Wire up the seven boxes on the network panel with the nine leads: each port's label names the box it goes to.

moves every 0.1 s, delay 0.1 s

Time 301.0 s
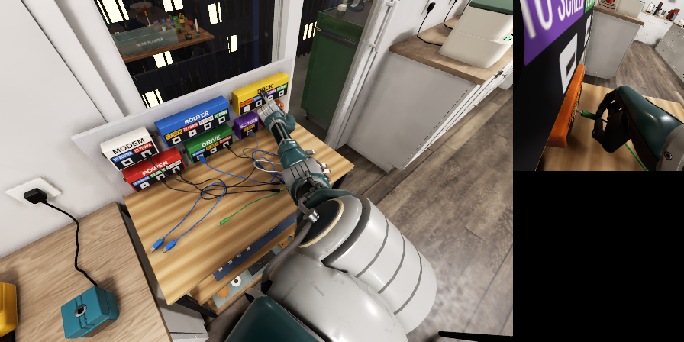C551 R530659438486593534592500539000t516537606i520552608m506545563r490543555l478542550e530610329 E448552

Rt502509495i501491494
Rt503511494i502490493
Rt503513493i502488492
Rt503514492i502487492
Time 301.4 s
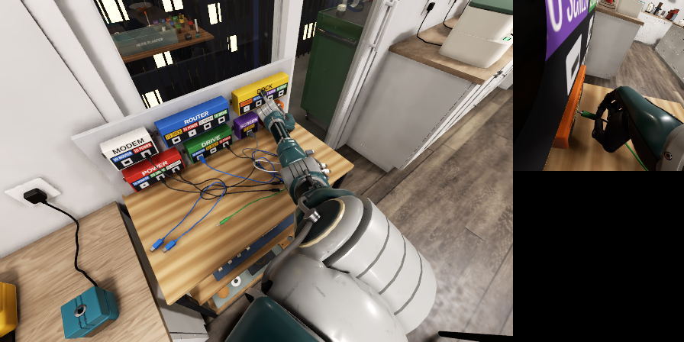C551 R529659438486593534592500538000t516537606i519552608m506545563r490543555l478542550e530609329 E448552

Rt504515491i503486491
Rt504516491i503485490
R499497500t505520487i504482486l501499501
R499494499t504521486i504481485
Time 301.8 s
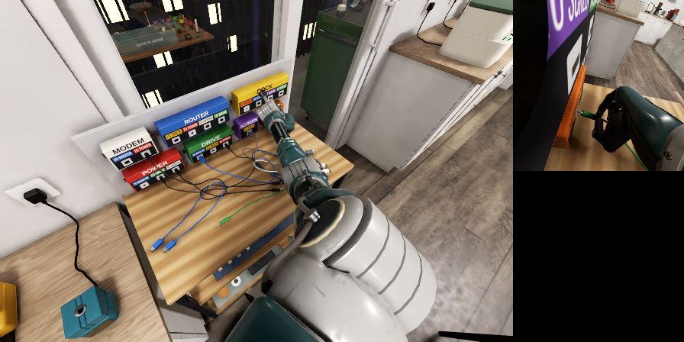C551 R529659438486593534592500538000t516538606i519552608m506545563r490543555l478542550e530609329 E448552

R500492499501499500500t505521486
R500491500
R499491500
R499491500
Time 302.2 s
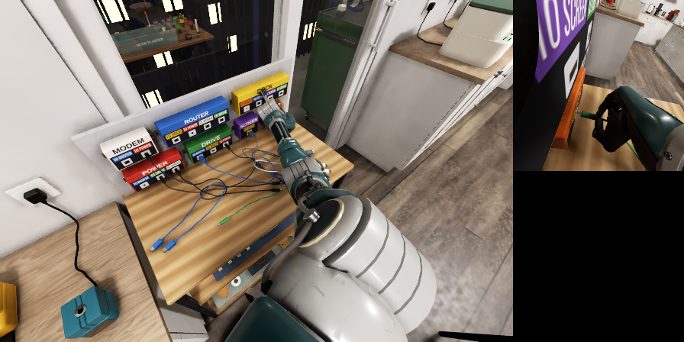C551 R530657438486593534592500539000t515538606i519552608m506545563r490543555l478541551e530609329 E448552

R498492501501498501500
R496494502502496501500
R495495504503495501500
R495496503503495502500
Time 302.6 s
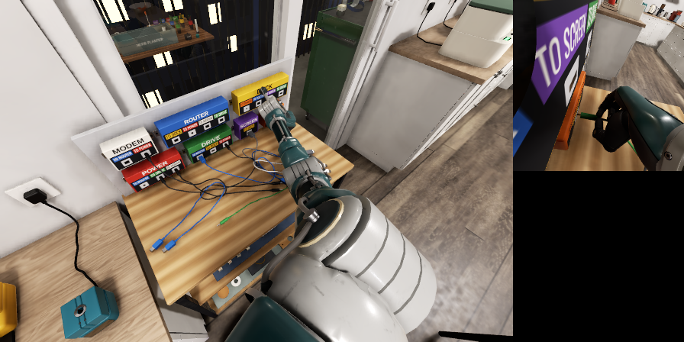C551 R529656439485593534591499542000t515538607i519552608m506545563r490543555l478541551e531610329 E448552

R494496504503495502500
R493496506503495502500
R492496506503495502500
R492497506503496502500
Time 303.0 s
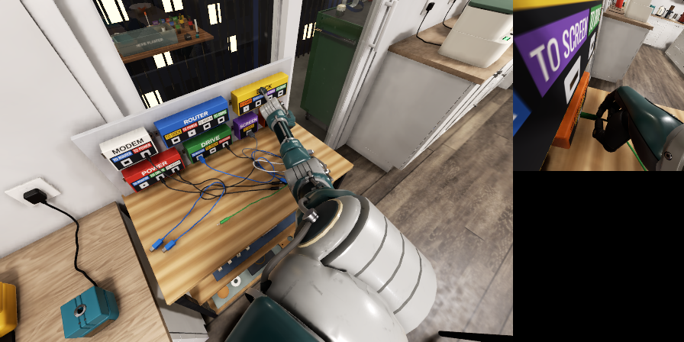C551 R528656441481592535588500548000t515538607i519552608m506545563r490543555l478541551e532610329 E448552

R491497507503496502500
hold
R491497507502498501500
hold
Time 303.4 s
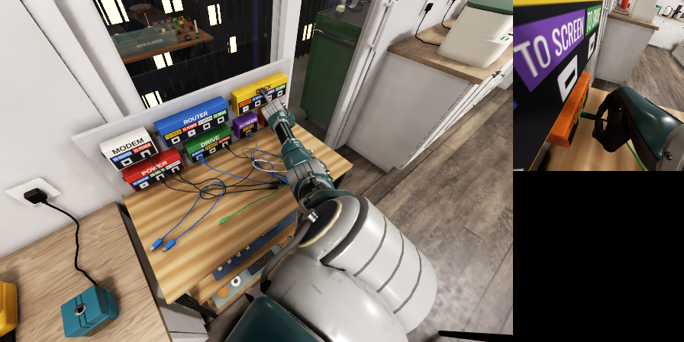C551 R528656442479591537586500551000t515538607i519552608m506545563r490543555l478541551e532610329 E448552

hold
R493496504t505519487i504482487
R495496501t505517489i504484489
R497496498t504516490i503485490
R498496496t504515491i503486491
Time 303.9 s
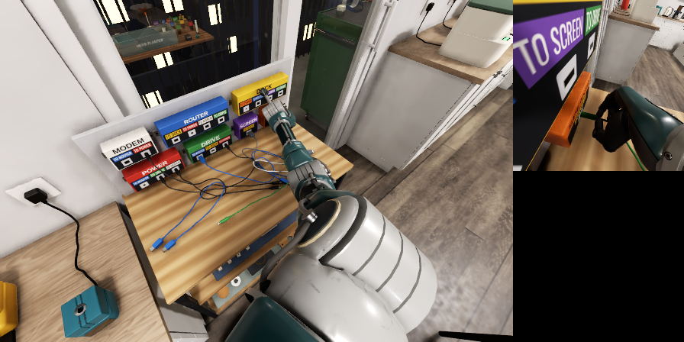C551 R528656441478590537586500551000t515538607i519552608m506545563r490543555l478541551e533611328 E448552

R498497496t504514491i503486491
Rt503514492i503487492
hold
Rt503513492
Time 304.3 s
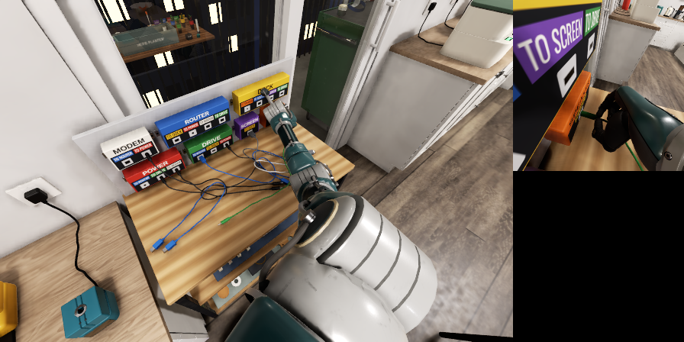C551 R529655439478590537586500551000t516538607i519553609m506545563r490543555l478541551e535612325 E448552

hold
hold
Rt503511493i503489493m500500501r500500501
Rt502504497i501498496m500499505r500500503l500499501
Rt501495500i499508499m500499510r500499505l501498505
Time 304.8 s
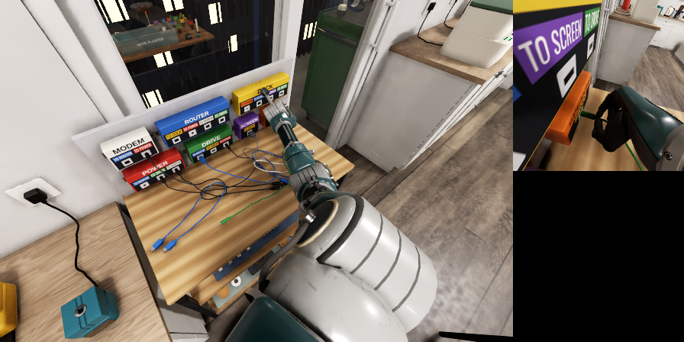C551 R528655439478590537586500552000t516537607i519553609m506545563r490543556l478541551e536612325 E448552

Rt501492500i499511499m500500506r500498505l501498508
Rt501491500i499511500m500500503r500499504
Rt500495500i499505500m500500502
Rm500500504r500500502
